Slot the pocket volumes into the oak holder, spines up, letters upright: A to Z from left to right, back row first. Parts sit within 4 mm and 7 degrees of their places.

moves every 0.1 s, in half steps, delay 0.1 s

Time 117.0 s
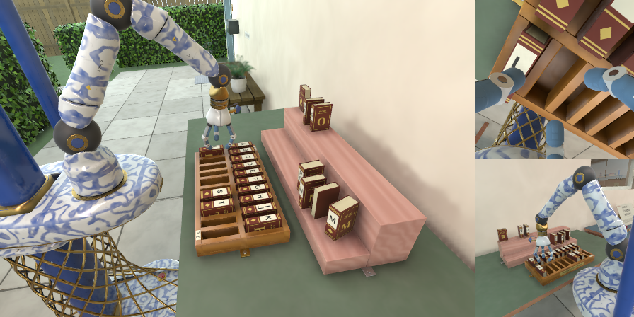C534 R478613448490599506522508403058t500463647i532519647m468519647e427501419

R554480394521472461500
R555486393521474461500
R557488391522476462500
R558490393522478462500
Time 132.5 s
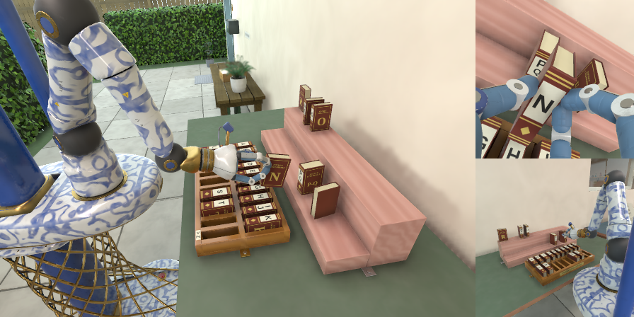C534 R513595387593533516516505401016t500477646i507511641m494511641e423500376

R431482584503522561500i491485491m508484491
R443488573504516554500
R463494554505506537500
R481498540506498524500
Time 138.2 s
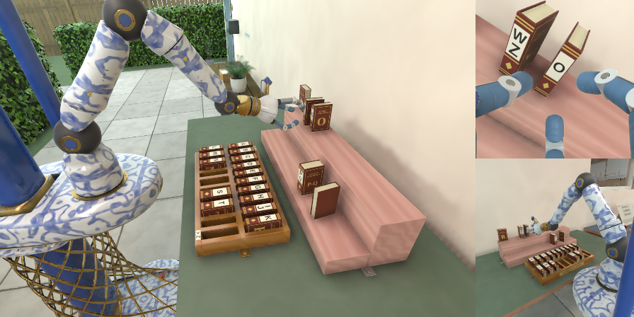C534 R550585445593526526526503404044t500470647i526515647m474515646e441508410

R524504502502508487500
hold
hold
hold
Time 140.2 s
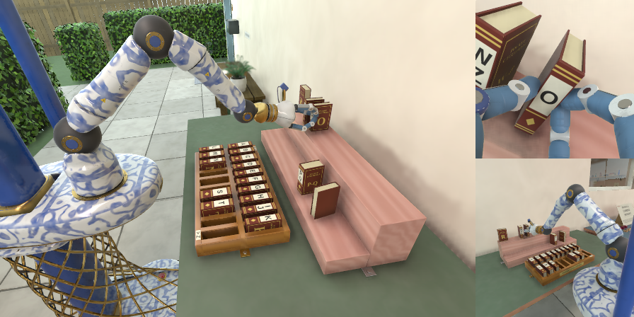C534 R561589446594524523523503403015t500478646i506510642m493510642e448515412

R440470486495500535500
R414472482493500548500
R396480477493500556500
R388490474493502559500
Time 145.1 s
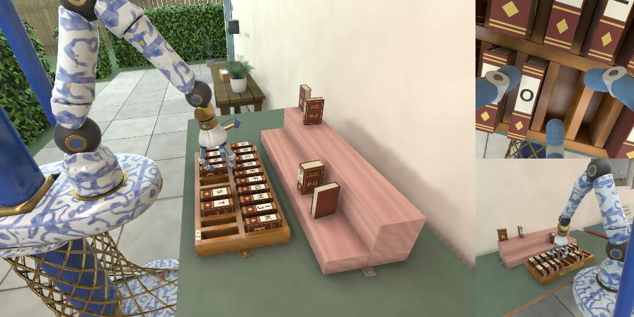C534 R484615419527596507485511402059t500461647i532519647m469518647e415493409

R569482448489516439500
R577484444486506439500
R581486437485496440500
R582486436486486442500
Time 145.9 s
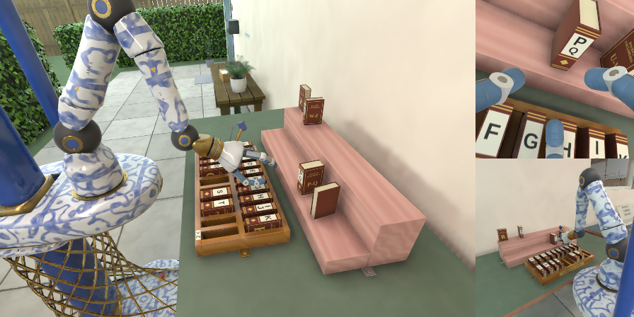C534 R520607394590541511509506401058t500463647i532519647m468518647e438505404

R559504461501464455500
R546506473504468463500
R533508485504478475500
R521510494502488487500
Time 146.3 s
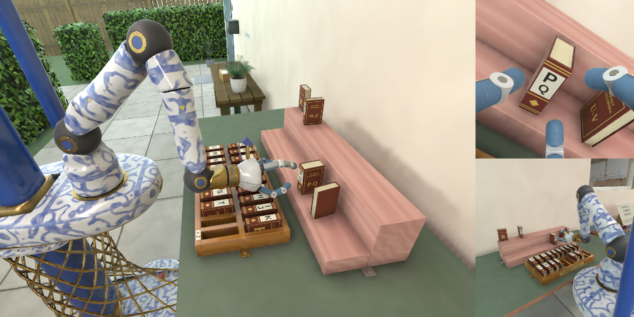C534 R530607389594518531531502405058t500463647i532519647m468518647e452518395

R511506497
hold
hold
hold
R513506502
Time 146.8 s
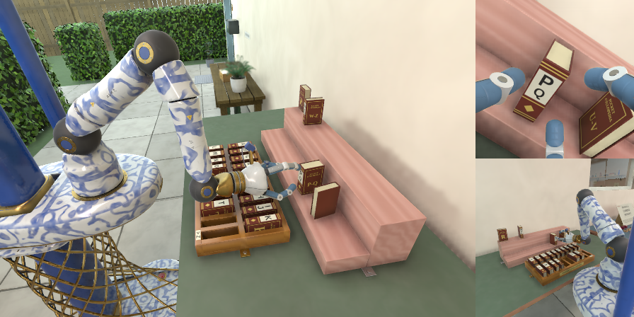C534 R532608389593514534534502406058t500463647i532519647m468518647e456523392

R527512505
R538518508
R542522510501500499500t500503500i497498500m503499500
R532518508t500509500i492495500m507496500e517524509
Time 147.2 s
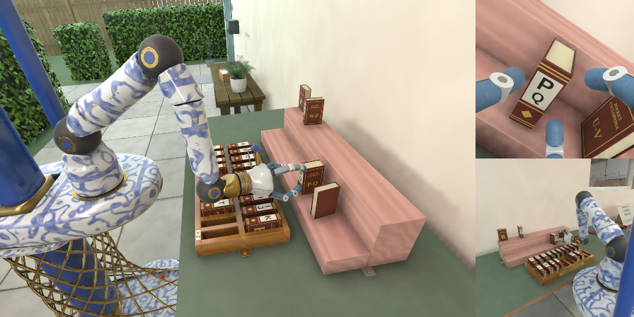C534 R539611390593514534534502406058t500463647i532519647m468518647e459528392

R518510505t500512500i489494500m510494500
R507504502t500504499i495497499m505497499
R503500500t500510496i488492494m513492494
Rt500518491i480486488m521486488
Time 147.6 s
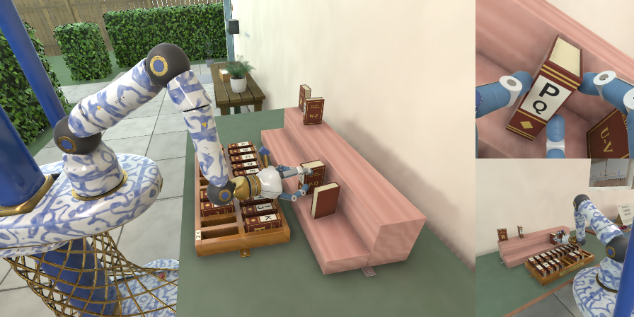C534 R542613391593513534534502406042t500469647i524515647m476515647e460530393

Rt500523490i477484487m523484487
Rt500523490i485485491m514485491
Rt500526489i491484494m508484494
R500498500t500524490i495483494m505483495
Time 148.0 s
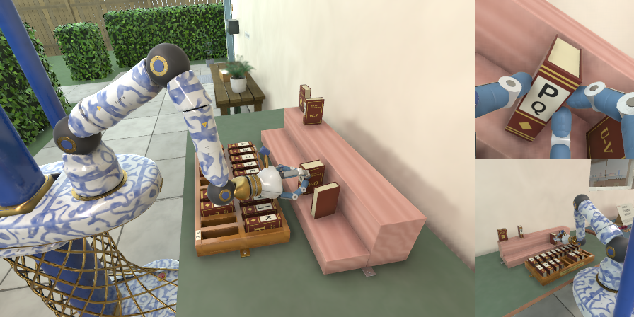C534 R542613391593513534534502406026t500470646i510513642m490513641e460530394

R496490498498502504500i496482494m504482494
R490478501498506507500
R480466505497516517500i497482495m502482495
R469460510496526528500i499482495m501482495
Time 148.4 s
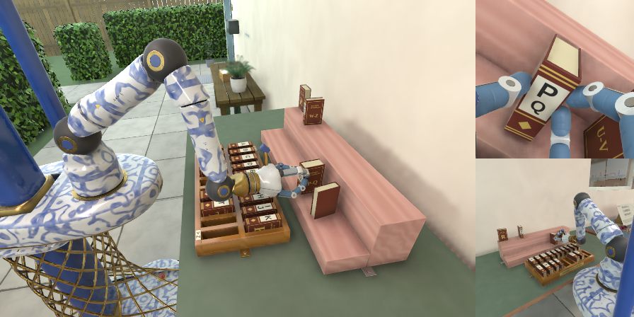C534 R541610391594518530530503405026t500470646i510512642m490513642e455522396

R451456518499534540500
R437456524500540550500t500523491i489488491m511488492
R424458528503540555500
R416462533508536558500t500522491i490488492m510488492
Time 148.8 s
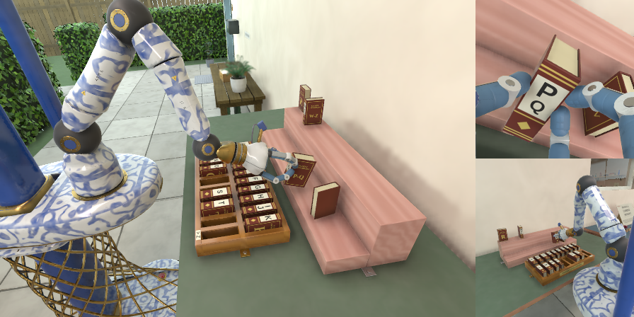C534 R532602394590543509507506400026t500470646i510512642m489512642e438505404

R410468539513526560500i493488493m508488493
R408474540513516560500t500521492i495488494m506488494
R407478536511506561500t500520492i495488495m505488495
R408482537511494561500
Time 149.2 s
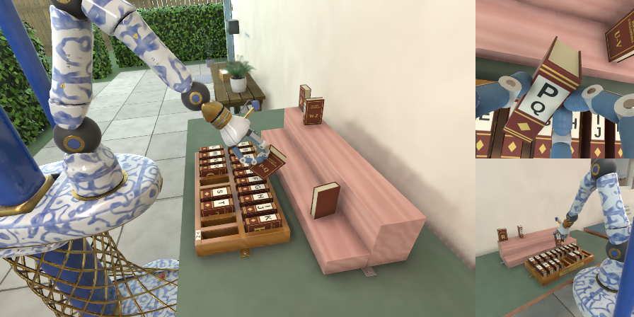C534 R509596402559580497482510402024t500470646i508513641m492513641e410491402

R413492539511482561500
R417504540511472561500
R427518536507464560500i496488495
R437534529503462558500
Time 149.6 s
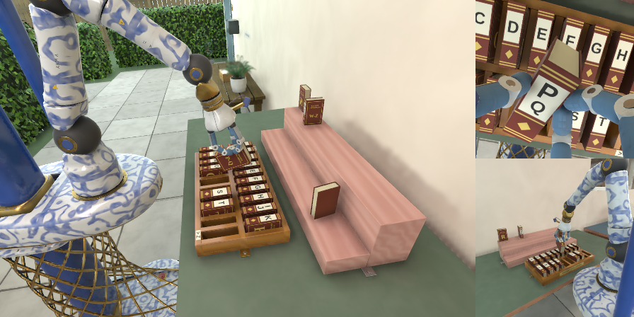C534 R488596410518598508492510401024t500470646i508513641m492513641e411491400

R456552520500468547500
R476562512498476532500
R489552505498488516500
R496534501500496506500
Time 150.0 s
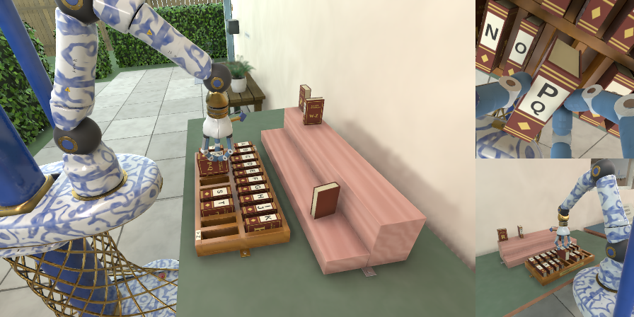C534 R479606414488599508509509401024t500470646i508513641m492513641e422495400

R497516500
hold
hold
hold
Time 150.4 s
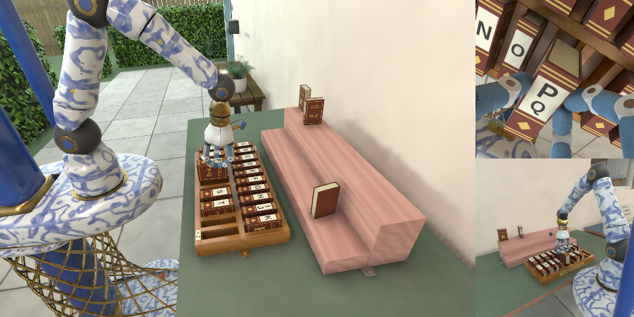C534 R479611414485599508511509401024t500470646i508513641m492513641e426497401

R501510499500498497500
R503520497502496496500
R503522497500498497500
R501522499
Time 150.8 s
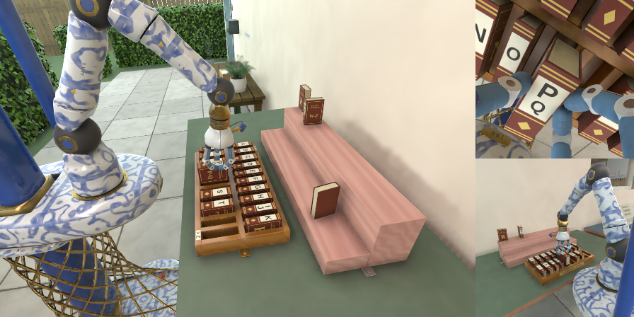C534 R479615414487599508513509401024t500470646i508513641m492513641e428498400

R500530500
R500538500t500515495i497491497m503491497
R500536500t500505499i499497499m501497499
R500526500t500499500i501500500m499500500
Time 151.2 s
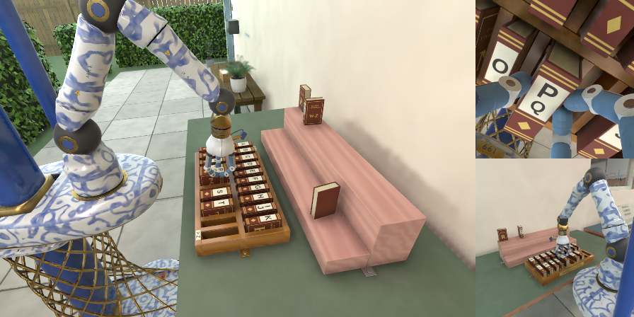C534 R479622414487599507513509401025t500470646i508513641m492513641e431500401

R499514499t500499500i501501500m499501500
Rt500499499i502501500m498501500
hold
hold
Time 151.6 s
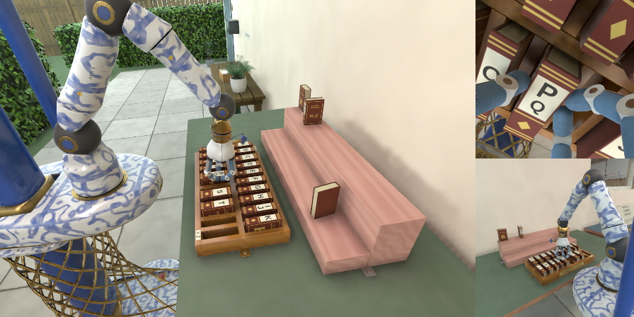C534 R479624414487599508513509401029t500467646i509514641m490514641e434502401

Rt500498500i503501500m498501500
Rt500496500i512503503m489503503
Ri515502504m486503504
Rt500499500i513502504m486502504
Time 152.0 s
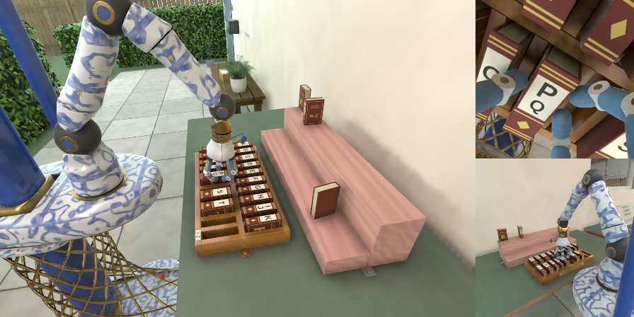C534 R479624414487599508513509401038t500464646i516516643m484516643e434502401

Rt500501500i509501502m491501502
R500498500i505500501m495500501
R500494500t500497500i507502501m494502501
R500484500t500491501i510505501m490505501
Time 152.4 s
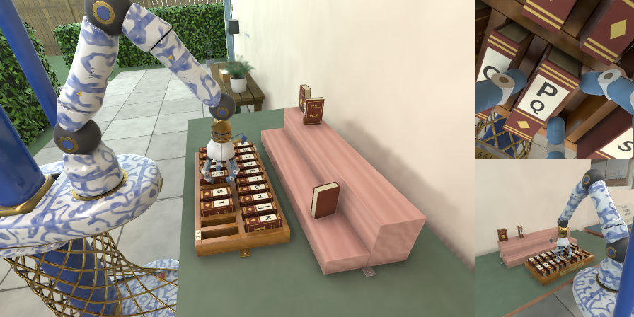C534 R479624414487599508513509401053t500464646i529517646m472517646e433501401

R501470501t500486500i514507500m486507500
R507446507503498497500t500485500i513507500m486507500
R515424519507494493500t500490500i509505500
R529412536515484481500t500497500
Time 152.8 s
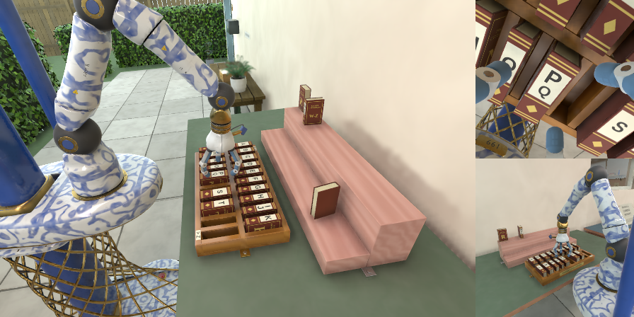C534 R481612416490599510515511402086t500447647i543525646m457525647e426497400

R542410554521474467500t500501500
R553416565521470455500
R560426572517472451500
R564436580513474447500
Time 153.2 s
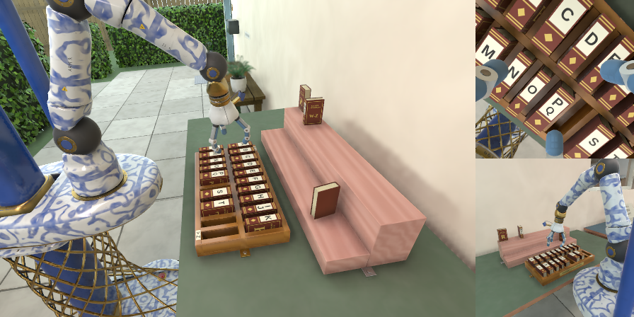C534 R491596428513597522536516408088t500448647i545526646m455526647e416493400

R568444584510476444500
R570452585509480445500
R573460588509484445500
R575470591509488442500
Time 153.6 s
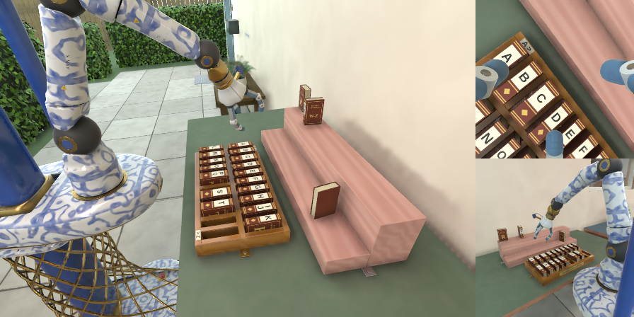C534 R507583447544583534556504417088t500448647i545526646m455526647e411491402

R577478593509492442500
R577484593510496444500
R578492594511500442500
R581500594507506441500
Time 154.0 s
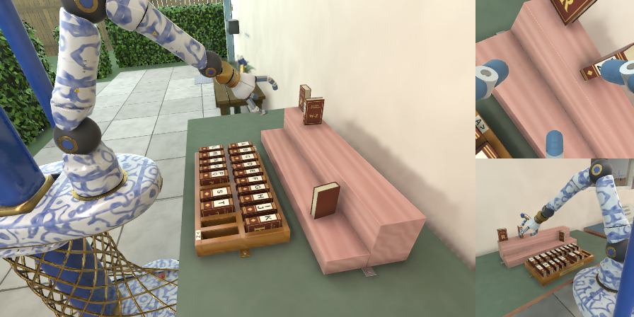C534 R527577470575552541557482420088t500448647i545526646m455526647e426497405

R581510594502514443500
R578522594494526448500
R574530587487536454500e573604624
R562536574481538468500e551608617
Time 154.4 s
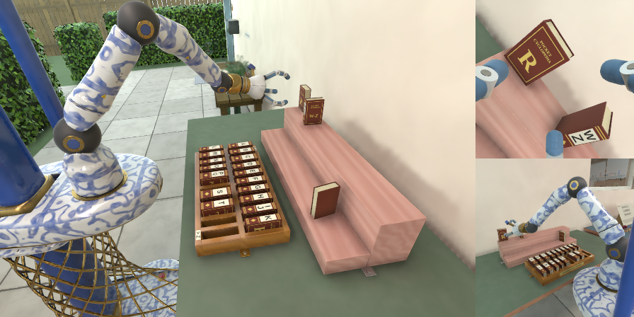C534 R543579487593523529536464414088t500448647i545526646m455526647e441510418

R549540555479534481500
R533534532486522491500
R521526516494510497500
R511514506
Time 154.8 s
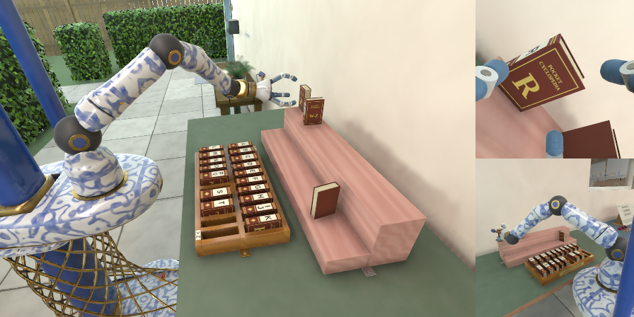C534 R553586497599514506512451414088t500448647i545526646m455526647e449532440

hold
hold
hold
R514504500500498500500
R527508502500496500500
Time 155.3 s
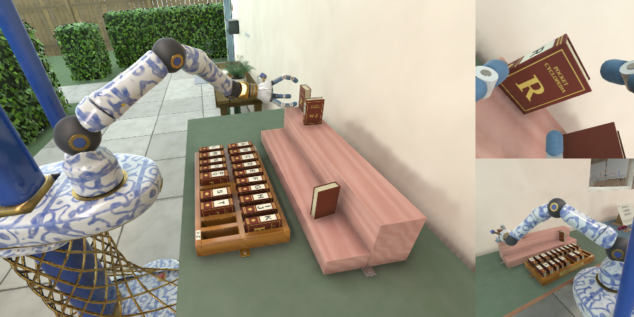C534 R553587497599514506512451414088t500448647i545526646m455526647e449533440

R538512502
R542510501
R532508502
R521506502
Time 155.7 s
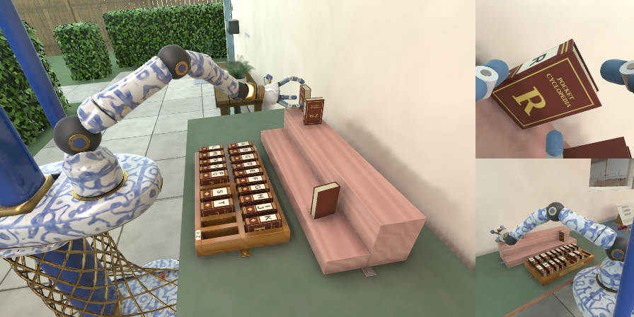C534 R562589498599514507513451414088t500448647i545526646m455526647e453540441

hold
hold
hold
Rt500503500i497499500m503499500
